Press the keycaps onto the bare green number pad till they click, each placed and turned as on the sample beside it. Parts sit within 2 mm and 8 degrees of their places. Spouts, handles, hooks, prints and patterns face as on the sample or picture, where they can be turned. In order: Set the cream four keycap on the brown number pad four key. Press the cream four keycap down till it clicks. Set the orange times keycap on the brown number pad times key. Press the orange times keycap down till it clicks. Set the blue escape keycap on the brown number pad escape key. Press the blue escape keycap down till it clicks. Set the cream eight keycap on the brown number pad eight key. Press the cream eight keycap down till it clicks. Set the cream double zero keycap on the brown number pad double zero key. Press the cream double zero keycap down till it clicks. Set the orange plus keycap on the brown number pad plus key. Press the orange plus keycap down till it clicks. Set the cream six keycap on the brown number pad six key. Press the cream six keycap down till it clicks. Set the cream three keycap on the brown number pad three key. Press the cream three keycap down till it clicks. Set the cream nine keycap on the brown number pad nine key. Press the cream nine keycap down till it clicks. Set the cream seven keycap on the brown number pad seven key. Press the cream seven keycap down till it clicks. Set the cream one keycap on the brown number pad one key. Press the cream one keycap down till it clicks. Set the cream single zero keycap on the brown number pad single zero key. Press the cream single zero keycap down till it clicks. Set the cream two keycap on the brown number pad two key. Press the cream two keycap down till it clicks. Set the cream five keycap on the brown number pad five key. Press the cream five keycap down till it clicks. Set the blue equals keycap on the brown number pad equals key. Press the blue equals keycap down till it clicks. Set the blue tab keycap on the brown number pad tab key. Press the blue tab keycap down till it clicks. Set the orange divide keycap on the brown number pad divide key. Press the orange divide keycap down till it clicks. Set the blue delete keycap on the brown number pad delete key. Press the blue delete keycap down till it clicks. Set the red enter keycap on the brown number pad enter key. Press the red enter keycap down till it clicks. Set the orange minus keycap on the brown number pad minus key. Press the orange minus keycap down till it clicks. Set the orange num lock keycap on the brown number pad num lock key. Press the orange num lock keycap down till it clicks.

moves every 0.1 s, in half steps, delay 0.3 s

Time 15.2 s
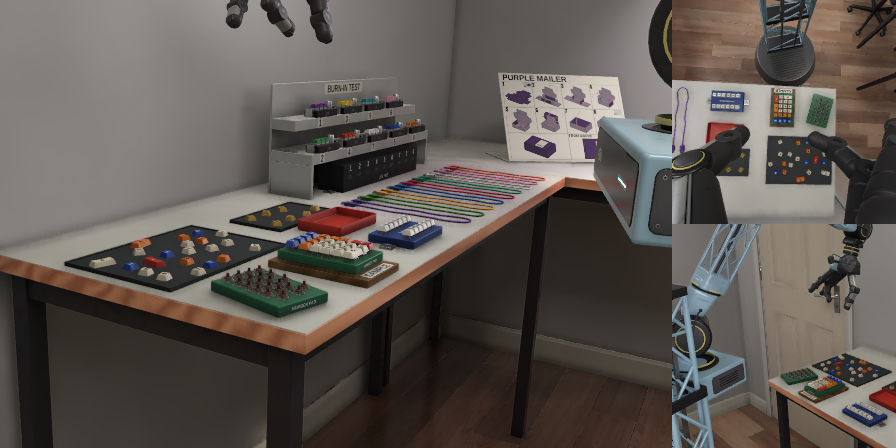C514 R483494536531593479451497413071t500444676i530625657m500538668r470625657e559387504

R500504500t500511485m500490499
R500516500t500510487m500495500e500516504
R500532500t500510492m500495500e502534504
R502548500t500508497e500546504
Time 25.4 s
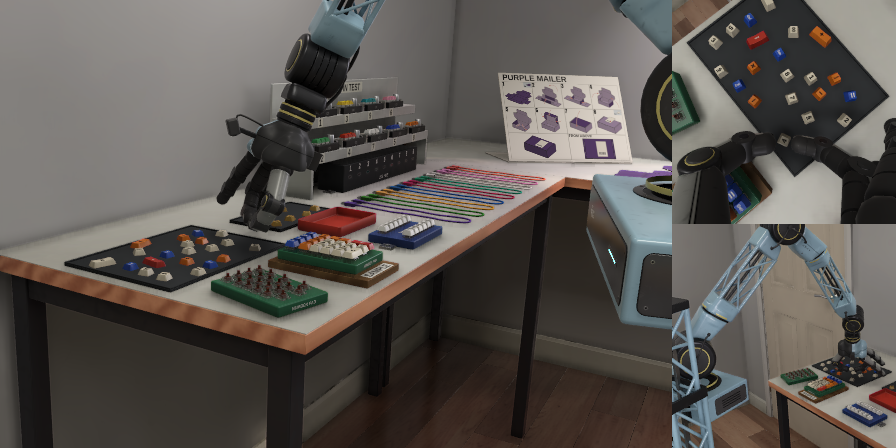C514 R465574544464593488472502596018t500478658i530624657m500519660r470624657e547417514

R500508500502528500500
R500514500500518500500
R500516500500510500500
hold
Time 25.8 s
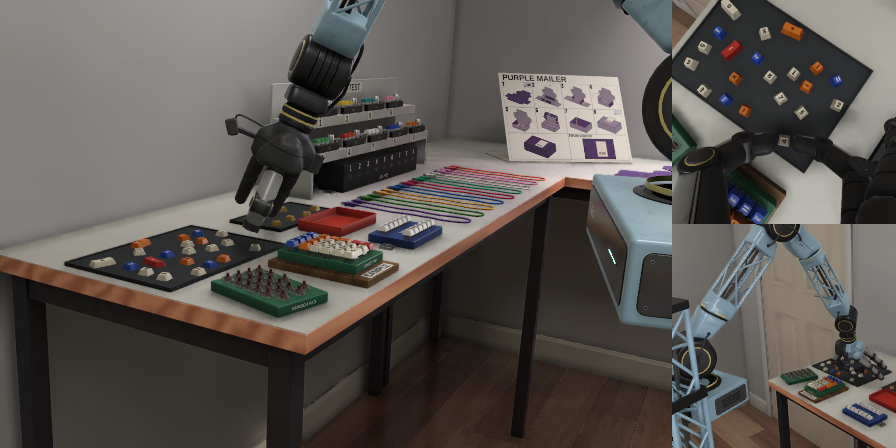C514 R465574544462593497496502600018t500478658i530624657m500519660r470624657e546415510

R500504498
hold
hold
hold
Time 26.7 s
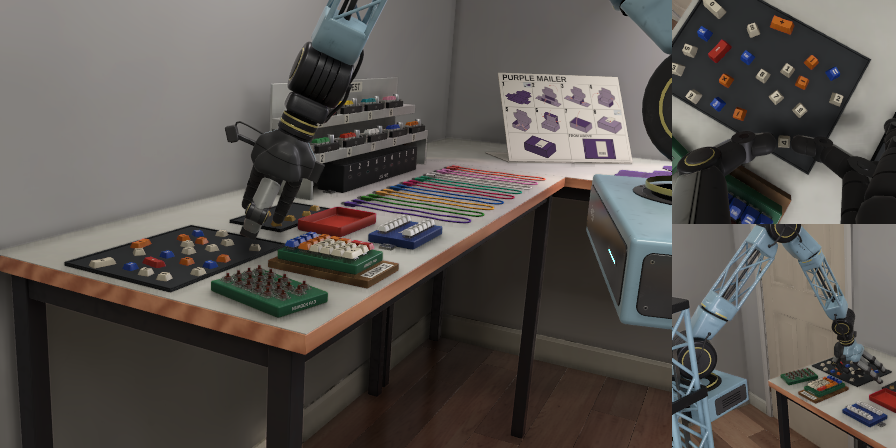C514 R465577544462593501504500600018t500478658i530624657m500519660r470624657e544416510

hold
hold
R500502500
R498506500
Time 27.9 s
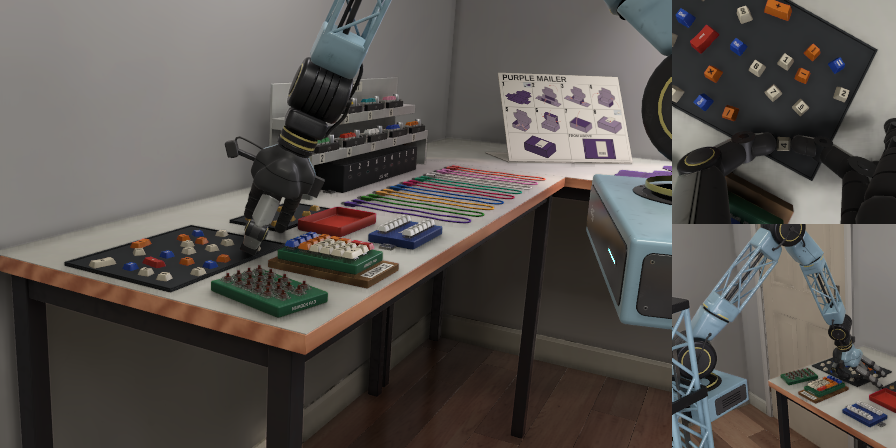C514 R465582544463593505506497600017t500478658i530624657m500519660r470624657e543419513

R500512502r500499501
R500500502r500499500
Rt500499502r500500499
Rt500499502r500501500
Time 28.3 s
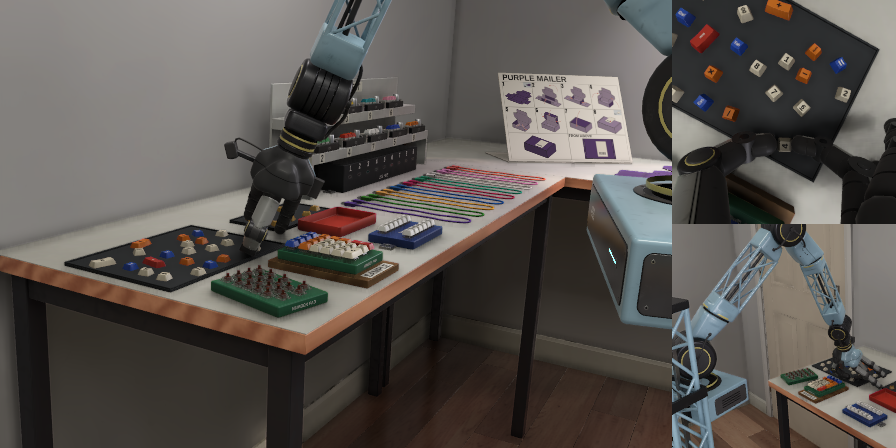C514 R465583544463593505506497600017t500479656i530624657m500519659r470625657e542419513

Rt500499502
hold
hold
R500500502496500500500t500499502
R502500504494500500500
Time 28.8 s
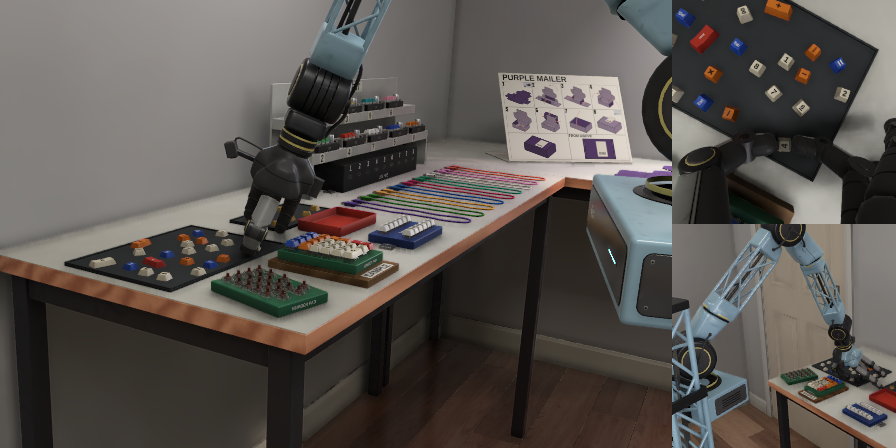C514 R465582544463593505506497600017t500479658i530624657m500519660r470625657e542419513

R502498504494498500500
R500500506494498500500t500499501
R501502508t500499500
R501502510496500500500t500500499
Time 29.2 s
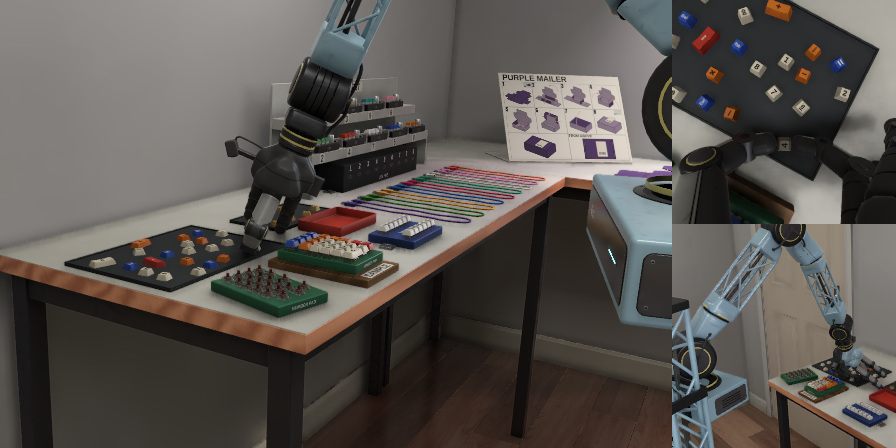C514 R465582544463593503506499600017t500478659i530624657m500519660r470624657e543419513

R501504514
R501504516
R501506518r500504497
R499508516
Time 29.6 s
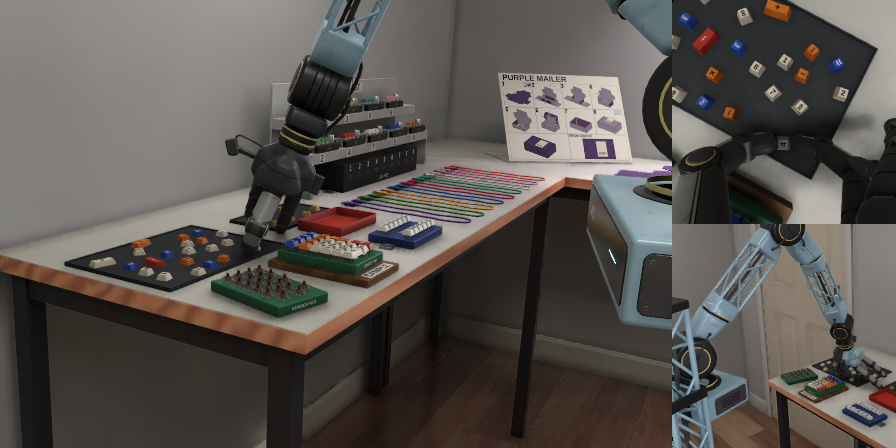C514 R465581545463593503506499600018t500478659i530624657m500519660r470622659e542419512

R499514512
R501518508492500503500r500506495
Rr500506494
Rr500506494
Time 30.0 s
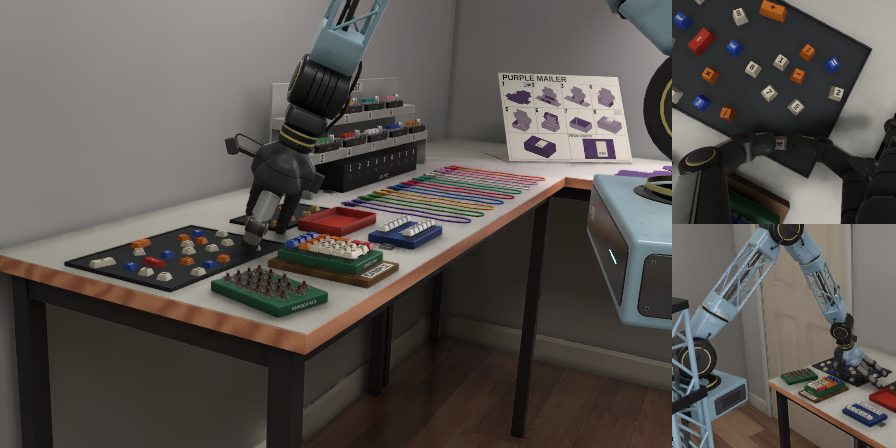C514 R465581546463593505507498600018t500478658i530624657m500519660r470619662e542418512

Rr500507493
Rr500508492
Rt500502499m500499500r500507494
R503512512t500505499m500495500r500505497
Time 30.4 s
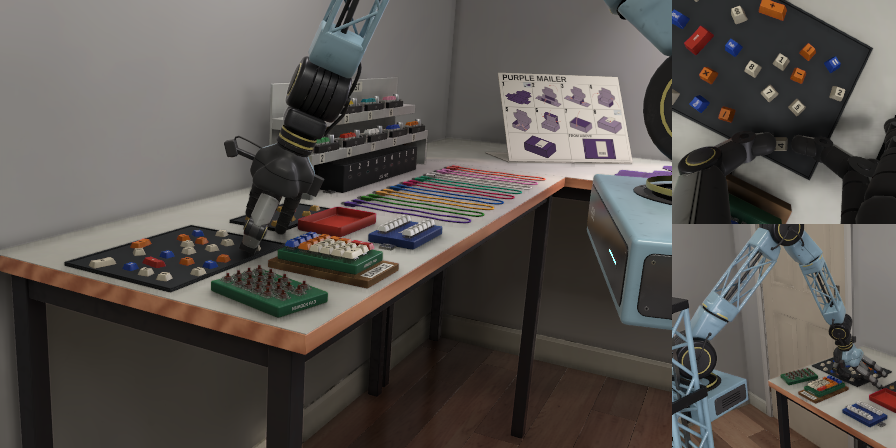C514 R465582545463593506508496600018t500478658i530624657m500519660r470621660e541419512

Rt500505500r500504497
Rt500504500m500495500
R501512514t500500501m500499500r500504496
R501520512t500500499i500499502m500497499r500504497
R501526510i500497503r500502498
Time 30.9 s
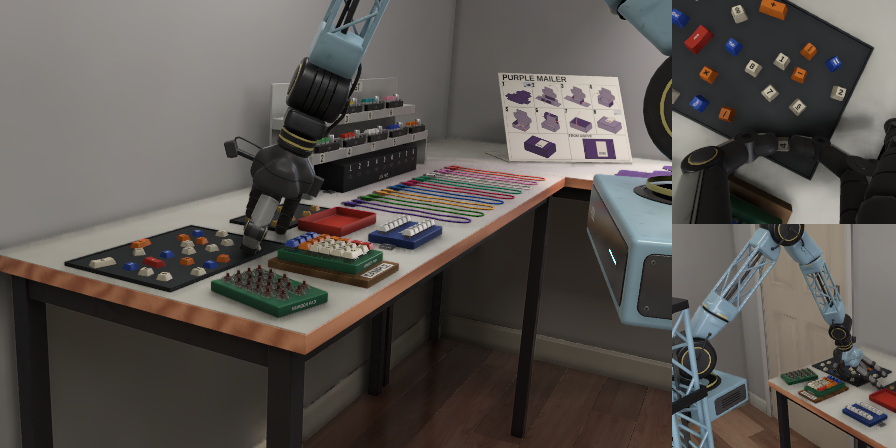C514 R465582545463593506507496600010t500482658i530624657m500516660r470620661e541419512

R501534510t500501499i500494505m500496498r500500499
R503540512i500493506r500498502
R503540512i500492506m500496499r500493505
Ri500493505
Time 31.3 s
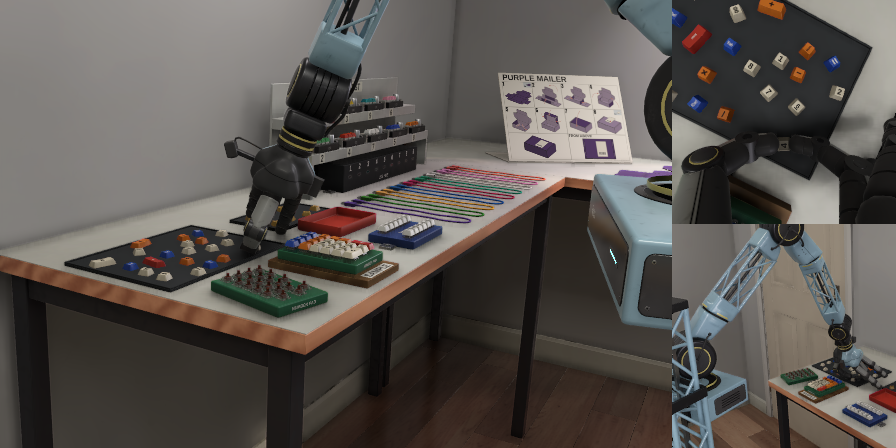C514 R465583545463593507508495600011t500482657i530624658m500516660r470620661e541419512

R503536512
R503532510
R503528510
R503524510i500499501
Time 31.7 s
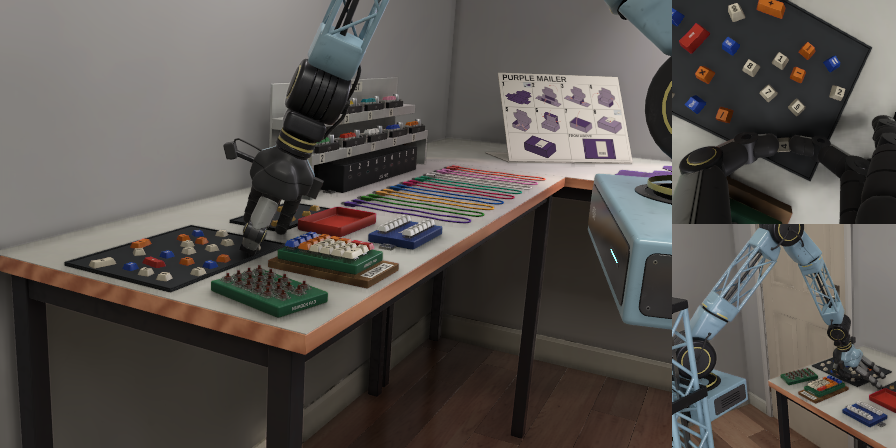C514 R465583545463593509508494599011t500482655i530614665m500516659r470620661e540419511

R503520510
R503518510
R501514510i500499501
R501510510
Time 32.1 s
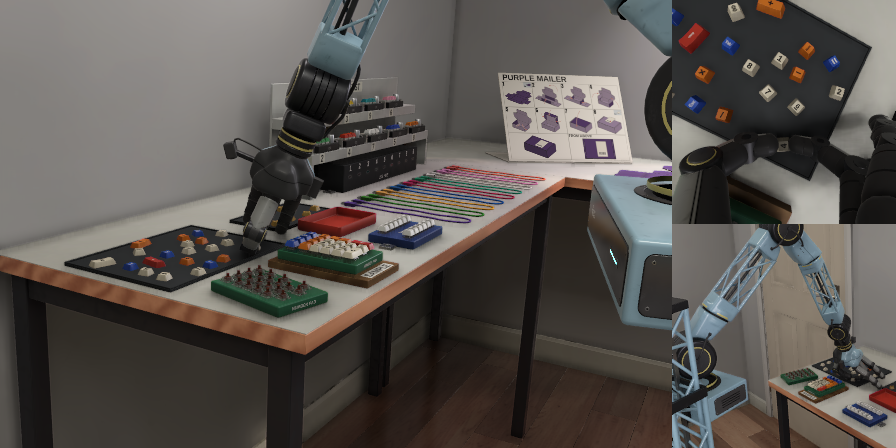C514 R465583546464593508508494599011t500481656i530613666m500515660r470620661e540419511

R501508508
R501506508r500494504
R500502506
R500500506
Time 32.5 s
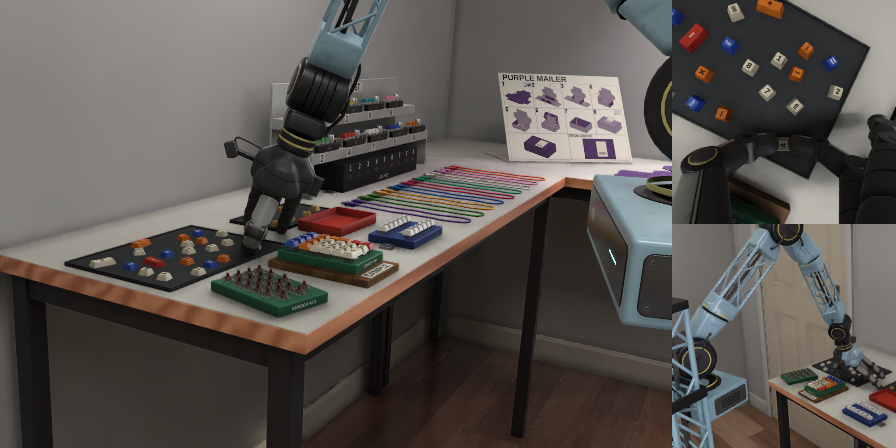C514 R465582546464593508508495600010t500481657i530612667m500515660r470618662e541419511

R498494504
R498488502
R498488502
R500490500494498500500
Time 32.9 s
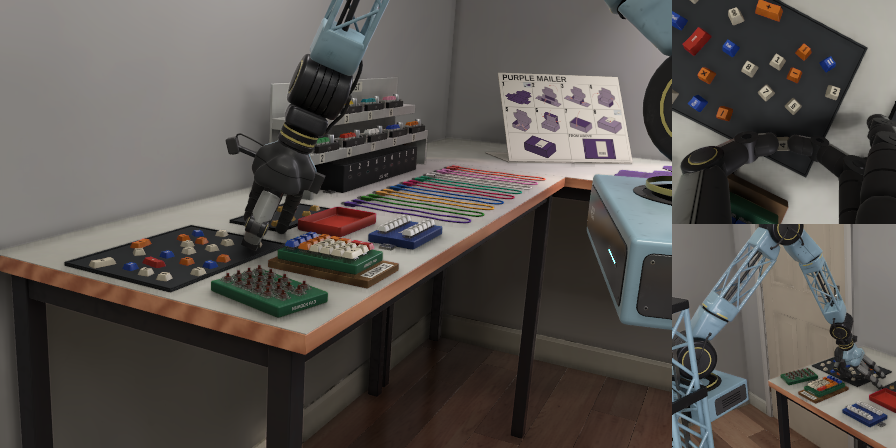C514 R466581547463593506508497600010t500481658i530611667m500515660r470616663e542418511

R500494500r500498502
hold
hold
hold
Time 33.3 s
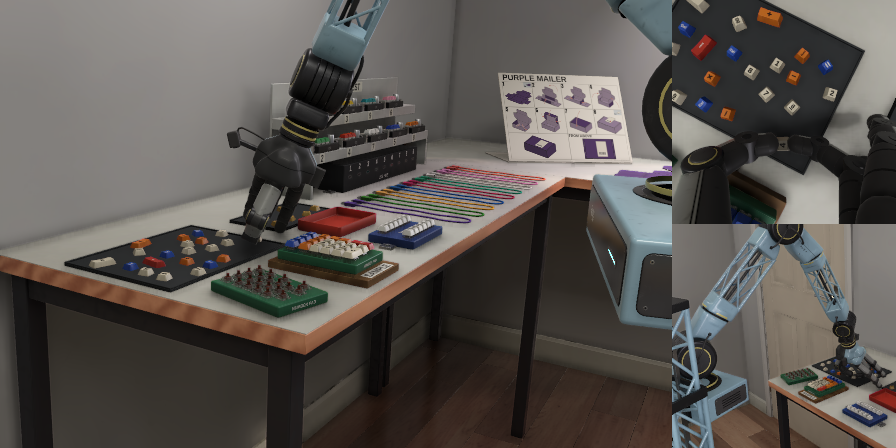C514 R465579547463593502507501600010t500481658i530611667m500515660r470613666e543417511

R500482496500496500500
R499466492500488500500t500502499i500499500r500499501
R501468486500476500500
R503484482500466500500i500499501
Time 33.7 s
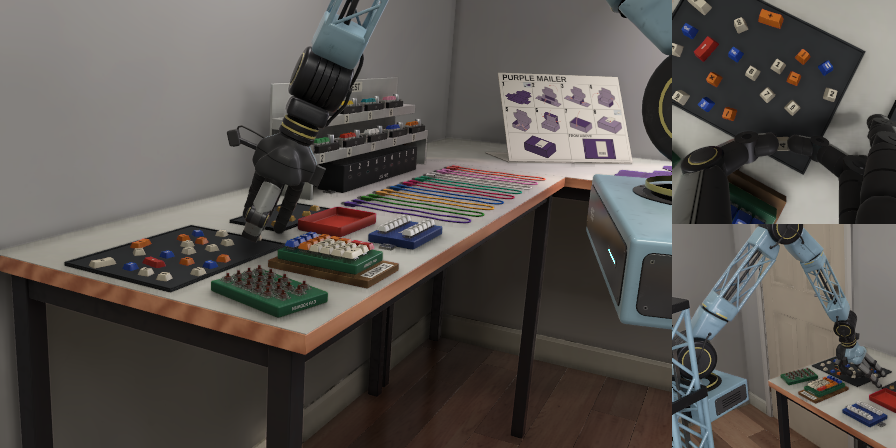C514 R465578547463593501507502600010t500481658i530611667m500515660r470611667e543417511

R503496480500462500500r500499501
R502496478500460500500
R504500478498460500500
R502502478498460500500i500500499r500501499
